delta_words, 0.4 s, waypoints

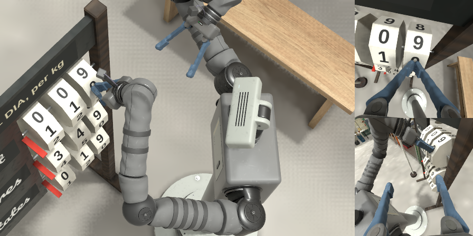R 123 1620 878, -58 53 -62, -68 10 72, 124. L -113 1672 794, -52 74 42, 62 0 78, 0. Camera 3048, 7 92 39, 100 -8 0

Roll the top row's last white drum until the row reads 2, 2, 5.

R right 1 near 1 tipaway 0 L right 17 down 52 near 14 tipaway 0
